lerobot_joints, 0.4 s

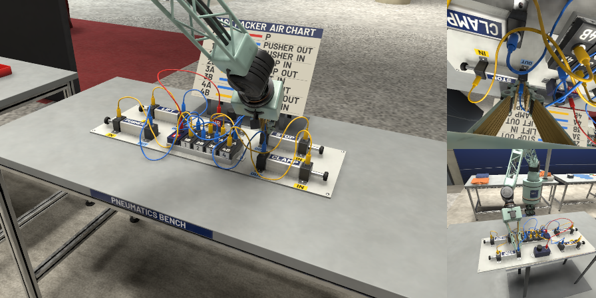R joints 29 63 72 76 24 -100, 1114 -441 78, 70 7 -71, -9 100 1, 12. Torso joints 167. Camera 128 -725 567, 80 34 -49, 41 -91 3
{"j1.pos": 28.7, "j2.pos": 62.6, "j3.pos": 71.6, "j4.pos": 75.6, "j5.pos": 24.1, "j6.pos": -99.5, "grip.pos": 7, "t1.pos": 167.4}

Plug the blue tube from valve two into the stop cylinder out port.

{"j1.pos": 28.8, "j2.pos": 62.6, "j3.pos": 72.3, "j4.pos": 79.0, "j5.pos": 23.9, "j6.pos": -103.1, "grip.pos": 15, "t1.pos": 167.5}
